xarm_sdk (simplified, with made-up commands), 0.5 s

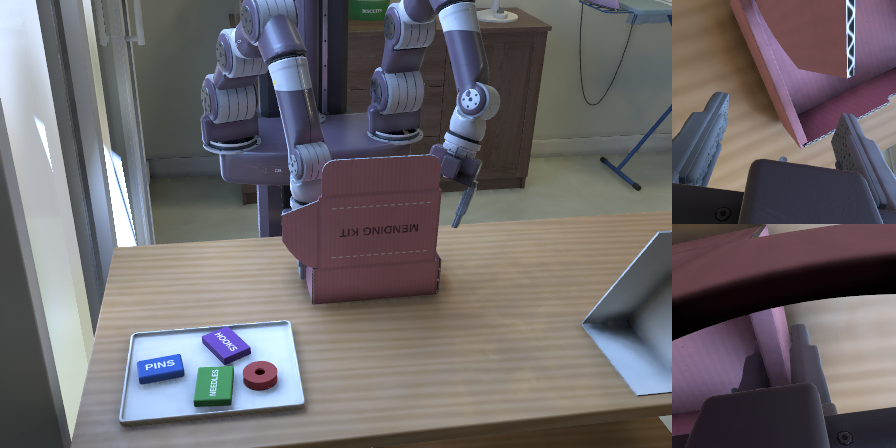R 439 -71 788, 0 -2 -100, -1 -100 2, 13. L 421 177 883, 13 -35 -93, -54 -81 23, 80. Base. Camera 1639 -242 1514, -87 16 -46, 18 98 1
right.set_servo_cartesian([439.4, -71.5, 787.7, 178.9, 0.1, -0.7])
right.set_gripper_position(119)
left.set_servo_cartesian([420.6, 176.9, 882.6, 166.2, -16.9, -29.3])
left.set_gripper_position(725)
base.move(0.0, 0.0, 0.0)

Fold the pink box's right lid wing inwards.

right.set_servo_cartesian([438.5, -72.2, 781.0, 177.8, 0.6, -0.7])
right.set_gripper_position(345)
left.set_servo_cartesian([424.5, 181.7, 876.0, 170.6, -19.6, -51.7])
base.move(0.2, 0.1, 0.0)
